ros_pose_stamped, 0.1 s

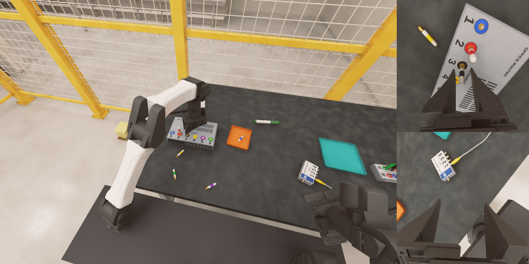R 237 -370 184, 49 -21 -85, -81 -48 -35, 75. L 485 183 86, -1 0 -100, 87 50 -1, 27. Camera 27 17 699, 59 14 -79, 22 -98 0
right_pose: {position: {x: 0.2372, y: -0.3696, z: 0.1840}, orientation: {x: -0.814, y: 0.510, z: -0.275, w: 0.041}}
right_gripper: {position: 0.0750}
left_pose: {position: {x: 0.4851, y: 0.1833, z: 0.0859}, orientation: {x: -0.502, y: -0.865, z: 0.003, w: 0.006}}
left_gripper: {position: 0.0266}

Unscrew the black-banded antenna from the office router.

right_pose: {position: {x: 0.2370, y: -0.3697, z: 0.1840}, orientation: {x: -0.814, y: 0.510, z: -0.275, w: 0.041}}
left_pose: {position: {x: 0.4861, y: 0.1834, z: 0.0859}, orientation: {x: -0.677, y: -0.736, z: 0.006, w: 0.003}}
